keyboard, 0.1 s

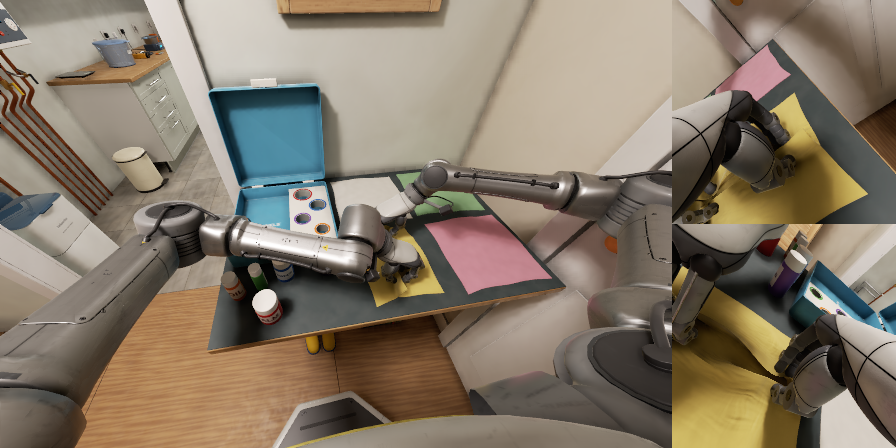R 147 522 449, -3 100 0, -99 -3 -17, 16, tips 17 37 132, 24 68 134, 6 71 134, -11 68 132. L 159 522 304, 2 100 1, -99 2 -17, 15, tips 18 -43 129, 24 -60 132, 7 -88 134, -11 -75 131. Base. Head -12 46. Camera 537, 0 72 69, 100 0 0

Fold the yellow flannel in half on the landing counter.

R> z3 middle 0 -1 1 L> x3 thumb 0 3 1 index 0 -1 1
